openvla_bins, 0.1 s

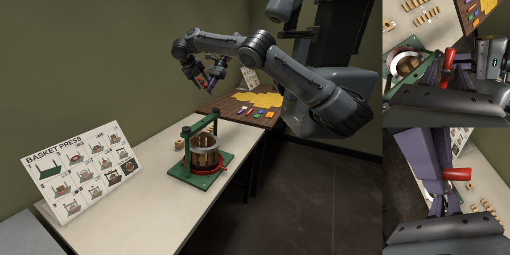R 87 -201 997, -48 88 3, -58 -34 74, 14. L 58 -225 963, 51 55 66, 80 -59 -13, 44. Base. Camera 664, -2 -90 -44

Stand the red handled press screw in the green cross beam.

128 128 128 128 128 128 0 128 128 128 128 127 127 10 128 128 128
